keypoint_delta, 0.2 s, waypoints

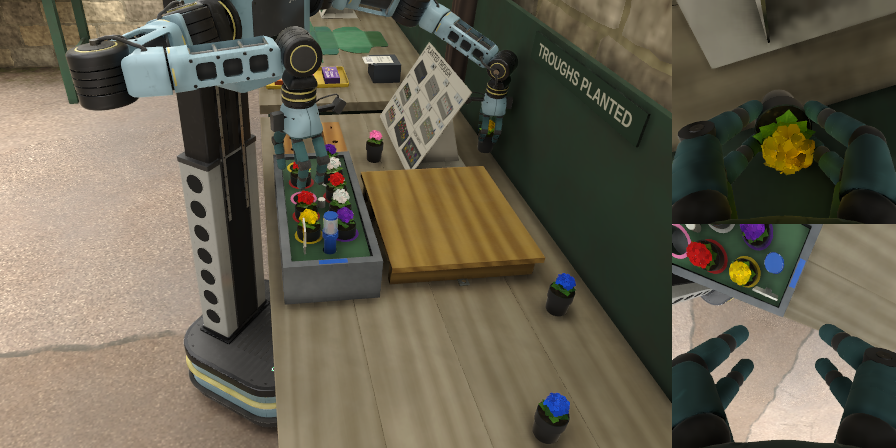R -54 535 910, 0 100 0, 51 0 -86, 62, tips 18 -39 131, 19 39 131, -19 39 131, -19 -39 131. L 471 762 1533, 3 99 14, 13 -14 98, 35, tips 19 25 131, 19 -26 131, -19 -27 131, -19 26 131. Base. Camera 862, 1 59 81, 100 -2 0

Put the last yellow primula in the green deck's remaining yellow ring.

R499500500501500500501499500t500500500i500501499m500501500r500500500 L499434500497501486500497514t500492498i500512497m500513497r500488497 B500500500
